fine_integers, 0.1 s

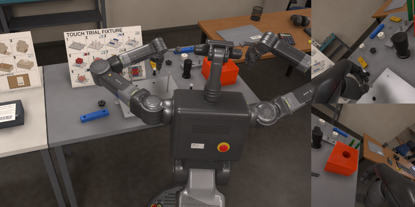R 456 -254 214, 0 0 -100, 100 0 0, 30, tips 15 25 124, 23 69 125, 6 69 125, -10 40 67, -21 39 59. L 539 203 113, 1 0 -100, -100 -7 -1, 4, tips 16 -37 124, 24 -55 125, 6 -56 126, -10 -42 56, -22 -42 51. Base. Camera -845 213 1084, 74 0 -67, 3 -100 4
45597,-25357,21422,22238,22155,58,2959,1500,2453,12443,2348,6906,12548,600,6919,12507,-1000,4016,6651,-2098,3901,5919,53905,20312,11308,-22971,21364,-101,359,1553,-3700,12435,2354,-5548,12504,641,-5571,12562,-1039,-4209,5607,-2210,-4191,5070,0,0,0

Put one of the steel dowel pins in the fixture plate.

45599,-25314,21419,22241,22148,47,2960,1508,2445,12443,2343,6916,12509,598,6901,12524,-1018,4040,6612,-2065,3899,5908,51787,22714,8004,-23002,21416,19,0,1601,-4479,12193,2287,-5222,12432,614,-5087,12358,-1060,-4228,5599,-2170,-4193,5052,0,-1,0
